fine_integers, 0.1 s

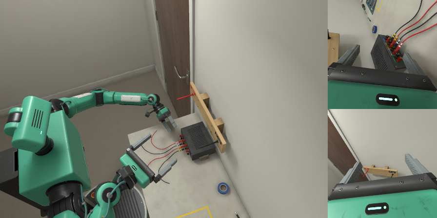R 468 -263 704, 92 38 -9, 37 -92 -9, 110. L 623 118 157, 20 -88 -44, -21 40 -89, 110. Base. Camera 415 -620 1409, 14 57 -81, 93 -36 -10
46771,-26343,70385,-20825,-3142,-18666,11000,62270,11781,15712,-4367,25859,-16276,11000,0,0,0

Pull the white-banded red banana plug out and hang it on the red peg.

46774,-26372,70386,-20819,-3148,-18678,11000,61627,12502,11976,-2624,25842,-15107,11000,-1,-10,0
